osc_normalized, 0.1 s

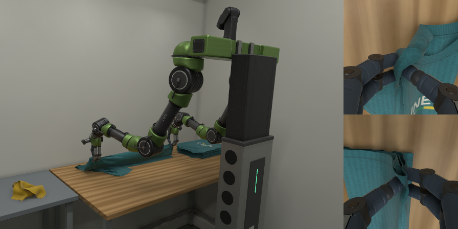R 680 -266 901, 11 1 -99, -99 -12 -11, 0, tips 0 -4 146, 12 12 146, -12 12 146. L 679 343 901, 11 -2 -99, 99 -12 11, 0, tips 0 7 145, 12 -10 147, -12 -10 146. Base. Camera -807 1124 1449, 72 -67 -16, -67 -74 5

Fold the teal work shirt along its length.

[-0.041, 0.002, -0.032, 0.000, 0.000, 0.000, 1.00, 0.000, 0.000, 0.000, 0.000, 0.000, 0.000, 0.000, 0.000, 0.000, -0.041, 0.004, -0.031, 0.004, 0.010, 0.000, 1.00, 0.000, 0.000, 0.000, 0.000, 0.000, 0.000, 0.000, 0.000, 0.000, 0.000, 0.000, 0.000]
